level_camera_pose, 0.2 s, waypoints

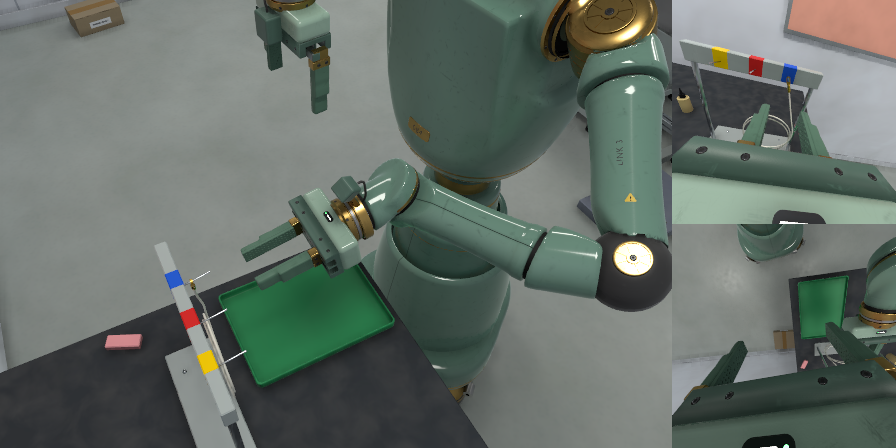R -55 470 669, 0 100 0, 55 0 -84, 110. L -99 588 437, -88 18 -45, -46 1 89, 40. Camera 813, 0 76 65, 100 0 0
R486618417500600500555500416110 L475647359412518455454501589040

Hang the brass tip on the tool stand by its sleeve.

L477647360
